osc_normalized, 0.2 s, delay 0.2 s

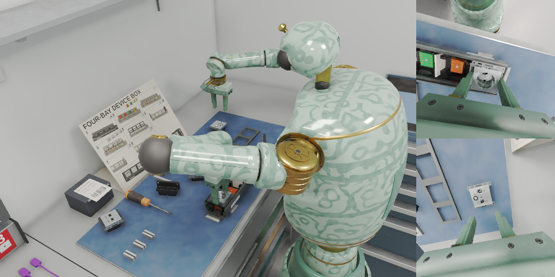R 600 -315 117, 0 -1 -100, 100 -2 0, 44. L 350 134 70, 0 1 -100, 1 100 1, 54. Base. Camera -121 884 904, 46 -69 -56, -86 -51 -8

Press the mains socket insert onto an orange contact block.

[0.000, 0.000, 0.000, 0.000, 0.000, 0.000, 0.20, 0.005, -0.002, -0.039, 0.000, 0.000, 0.000, 0.20, 0.000, 0.000, 0.000]
